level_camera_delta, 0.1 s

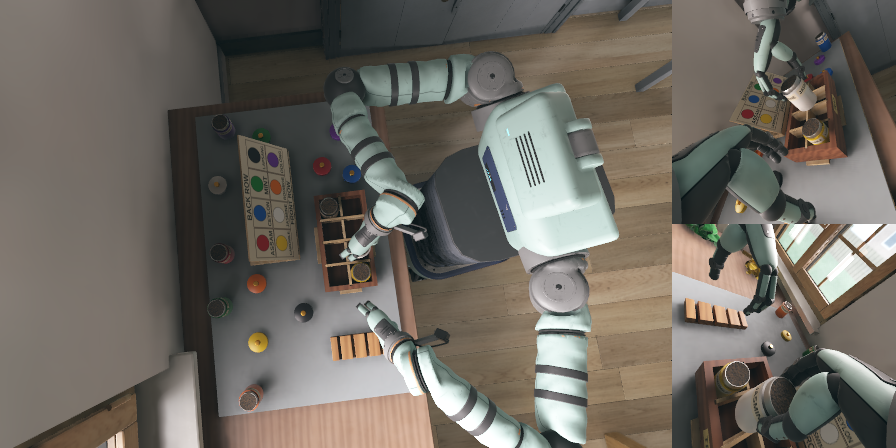R 53 939 81, 0 100 1, -76 0 -65, 43, tips 13 11 104, 17 67 106, 3 67 105. L 92 941 -81, 0 100 0, 72 0 -69, 59, tips 12 -3 104, 18 -75 105, 3 -75 105. Base. Camera 1105, 0 99 14, 100 0 0

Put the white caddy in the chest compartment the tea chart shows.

R500507499499500500485t500517497i500488499m500493499 L500500501500500500501t500501500i500500500m500500500 B500500500
